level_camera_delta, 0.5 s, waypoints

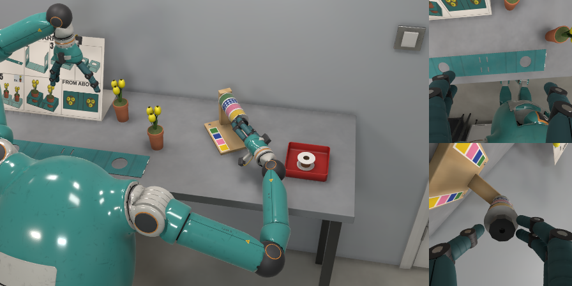R 71 1149 1382, -34 0 94, -64 -73 -23, 47, tips 0 -33 145, 12 31 147, -12 31 147. L -457 983 1397, 0 100 0, 95 0 -32, 126, tips 0 75 145, 12 -74 147, -12 -74 147. Base. Camera 1272, -1 66 75, 100 2 0

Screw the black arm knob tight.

R501499501541499386501t500500500i500500500m500500500 L500500500 B500500500
